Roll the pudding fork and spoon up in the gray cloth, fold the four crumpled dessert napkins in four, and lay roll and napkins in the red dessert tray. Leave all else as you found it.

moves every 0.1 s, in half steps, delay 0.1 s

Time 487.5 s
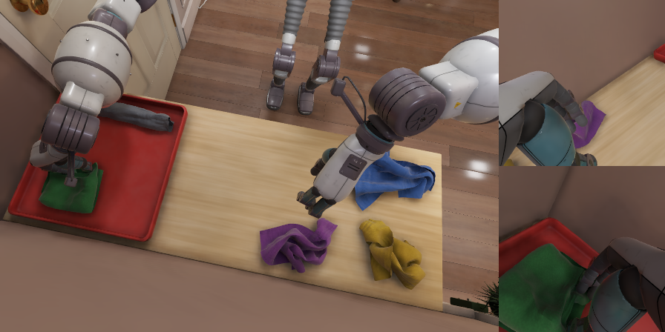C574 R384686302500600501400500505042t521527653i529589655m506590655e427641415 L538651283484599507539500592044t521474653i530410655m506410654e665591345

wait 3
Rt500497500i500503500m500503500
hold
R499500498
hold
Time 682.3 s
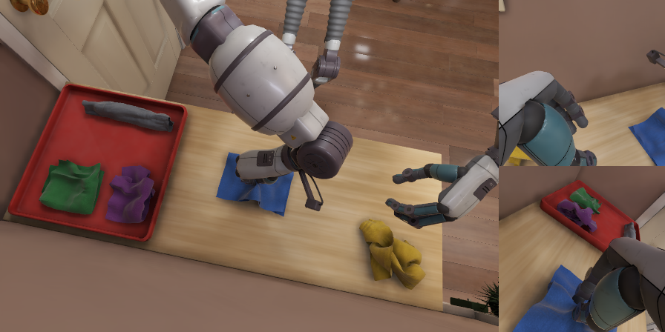C574 R506675293500600500401500517000t521548653i529564655m506560653e463586369 L586648279445582518532500595038t522471654i530413655m505412655e707588370

R498466501e497482503
R498466501i499475488e499478503
R494466502e499464504
R491464505500502500500e500452506
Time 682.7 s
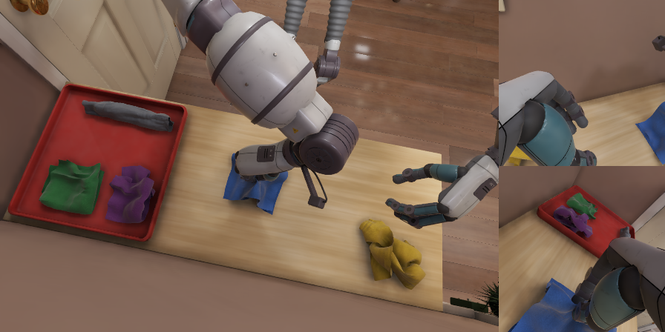C574 R506667293500600500401500517000t521548653i530564655m506560653e462582369 L586648279445582518532500595038t522471654i530413655m505412655e707588370

R488462507e497458510
R486462507e490468512
R484464508502502499500
R482466509
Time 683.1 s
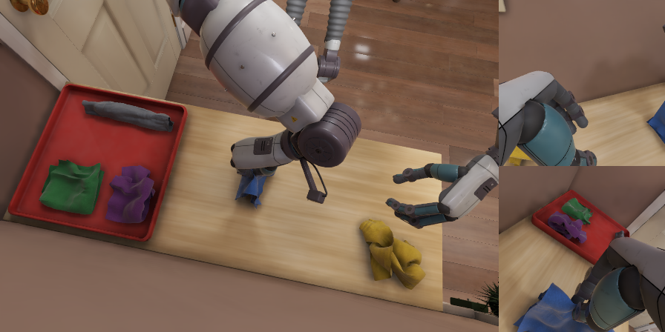C574 R504660294500600500402500518000t521548653i530564655m506560653e461574371 L586648279445582518532500595038t522471654i530413655m505412655e707588370

R483464506
R486470507e488478513
R486472507500502500500e495470510
R488476507e501464508
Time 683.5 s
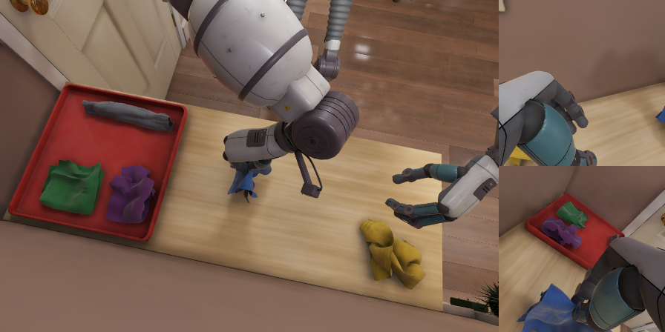C574 R500653296500600500402500519000t521548653i530564655m506560653e458570374 L585648279445582518532500595038t522471654i530413655m505412655e707588370

R491484505e501470508
R496490501
hold
hold
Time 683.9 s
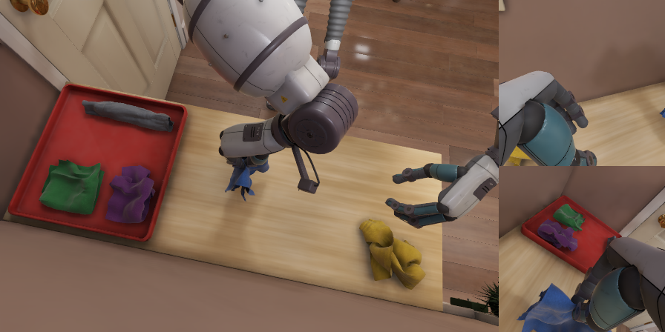C574 R499651297500600500402500520000t521548653i530564655m506560653e458565376 L586648279445582518532500595038t522471654i530413655m505412655e707589370

hold
hold
hold
hold
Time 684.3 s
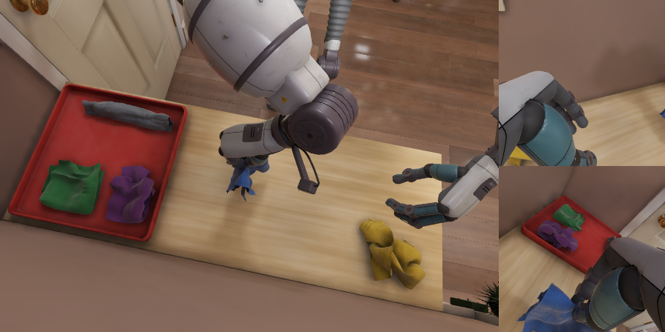C574 R499650296500600500402500520000t521548653i530564655m506560653e458565376 L586648279445582518532500595038t522471654i530413655m505412655e707589370

hold
hold
hold
hold
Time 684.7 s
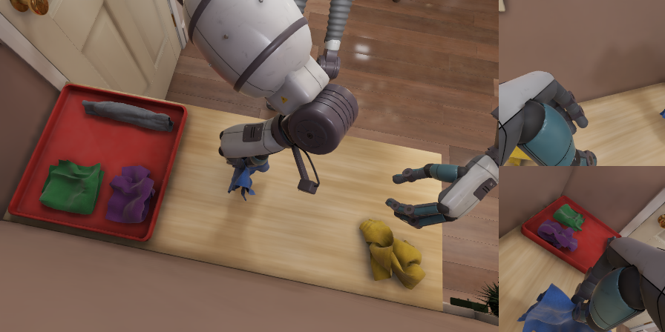C574 R499650296500600500402500520000t521548653i530564655m506560653e458565376 L586648279445582518532500595038t522471654i530413655m505412655e707589370

hold
hold
hold
hold
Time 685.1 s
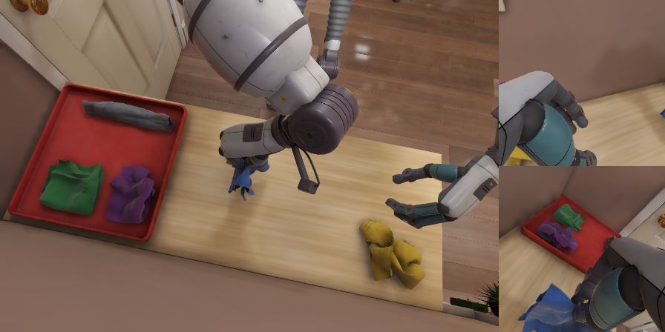C574 R499650296500600500402500520000t521548653i530564655m506560653e458565376 L586648279445582518532500595038t522471654i530413655m505412655e707589370

hold
hold
hold
hold
hold
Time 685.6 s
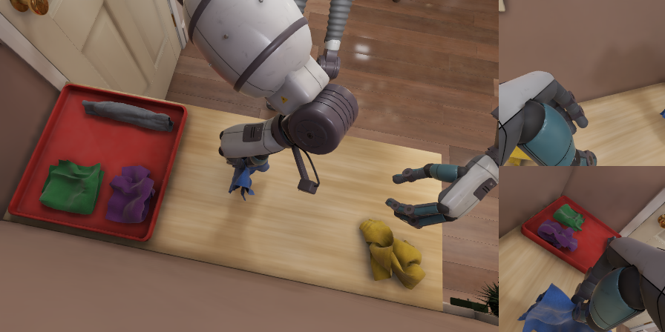C574 R499650296500600500402500520000t521548653i530564655m506560653e458565376 L586648279445582518532500595038t522471654i530413655m505412655e707589370

R498500501
R487502505499500498500
R472504510
R461504514499502496500
R455506517498502494500
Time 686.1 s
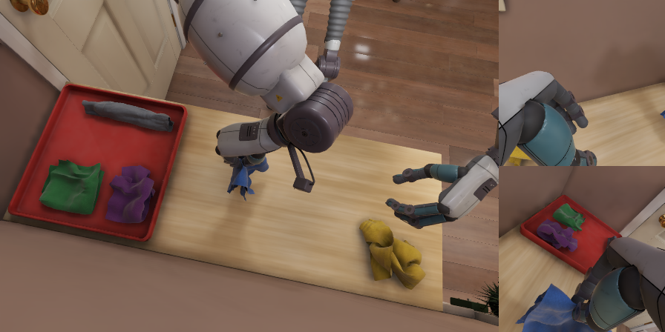C574 R497651297501600500402501520000t521548653i530564655m506560653e455565377 L586648279445582518532500595038t522471654i530413655m505412655e707589370

R449508519499502492500e454498536
R446510520499500492500
R444508521497500492500
R442510521498500494500
